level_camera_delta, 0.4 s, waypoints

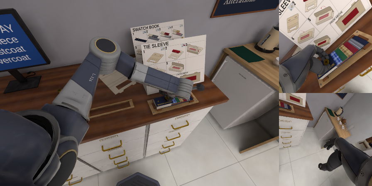R 499 365 -36, 0 100 0, 51 0 86, 63, tips 15 8 124, 24 85 125, 6 86 125, -10 40 66, -21 39 60. L 159 544 416, 0 100 0, 14 0 -99, 17, tips 16 -31 124, 24 -63 125, 6 -64 125, -10 -41 58, -21 -40 53. Base. Head 21 50. Camera 603, 0 77 64, 100 0 0

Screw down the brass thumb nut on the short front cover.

R499500500500500500499t500500500i500500500m500500500r500500500l500500500 L498500500500593500485t500485496i498507498m500507498r499499498l500499499 B500500500 E500500
